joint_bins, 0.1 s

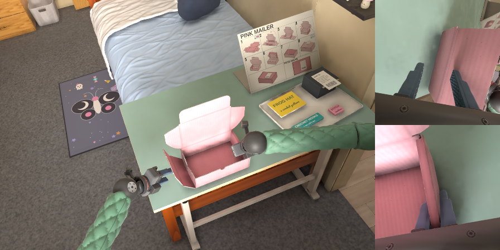R joints 64 34 -82 103 37 -75 72, 833 -63 26, 54 2 -84, 1 -100 -2, 9. L joints 53 60 -67 100 112 -38 25, 809 262 73, 33 -77 -55, 1 -58 82, 46. Torso joints 753. Base. Camera 123 327 1129, 64 -16 -75, -36 -93 -10

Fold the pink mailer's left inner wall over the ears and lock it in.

128 128 128 128 128 128 128 0 132 126 124 130 125 130 134 123 128 128 128 128
